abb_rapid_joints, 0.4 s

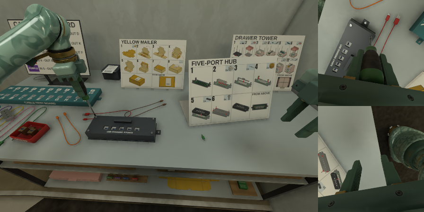R joints 114 72 -77 124 -125 140 92, 377 -322 233, 0 0 -100, -100 0 0, 38. L joints 96 48 -64 88 145 -148 -153, 538 316 198, 0 1 -100, 95 31 1, 29. Torso joints 275. Base. Camera 175 4 466, 74 4 -68, 5 -100 0
T_ROB_R: MoveAbsJ [114.1,71.7,-77.3,123.9,-125.0,139.9,92.1], vmax, fine, tool0;
T_ROB_R: g_MoveTo 38.4;
T_ROB_L: MoveAbsJ [95.7,48.4,-64.3,88.4,145.5,-147.9,-153.3], vmax, fine, tool0;
T_ROB_L: g_MoveTo 28.8;
Set_torso [275.1];
Set_base [0.0,0.0,0.0];

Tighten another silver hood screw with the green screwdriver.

T_ROB_R: MoveAbsJ [114.0,71.8,-77.4,123.9,-125.0,139.8,92.1], vmax, fine, tool0;
T_ROB_L: MoveAbsJ [104.3,50.6,-77.3,89.1,142.1,-134.7,-111.4], vmax, fine, tool0;
T_ROB_L: g_MoveTo 19.0;
Set_base [-0.1,0.0,0.0];
